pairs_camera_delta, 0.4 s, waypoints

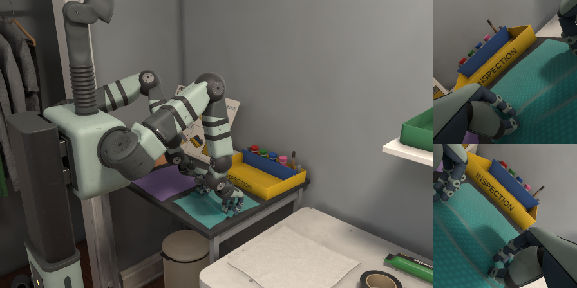R 49 226 1414, -7 86 51, 74 -30 61, 12, tips 13 21 104, 18 40 104, 3 50 105, -11 42 103. L -42 181 1525, 14 95 28, -74 29 -61, 14, tips 13 -28 105, 18 -42 105, 3 -66 105, -11 -51 102. Base. Camera 757, 0 -93 -38

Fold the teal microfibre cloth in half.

R: position x=-1 y=+2 z=-1 rotation rx=-0.1 ry=+0.0 rz=+0.3 grip=-8 thumb thumb_x=+0 thumb_y=+4 thumb_z=+0 index index_x=+1 index_y=+0 index_z=+1 middle middle_x=+0 middle_y=-2 middle_z=+1 ring ring_x=+0 ring_y=-1 ring_z=+0 | L: position x=-1 y=+3 z=+0 rotation rx=-0.3 ry=-0.1 rz=+0.3 grip=-14 thumb thumb_x=+0 thumb_y=-7 thumb_z=-1 index index_x=+0 index_y=+4 index_z=-1 middle middle_x=+0 middle_y=+1 middle_z=+1 ring ring_x=+0 ring_y=+2 ring_z=-1 | base forward=+0 left=+0 turn_left=+0.0
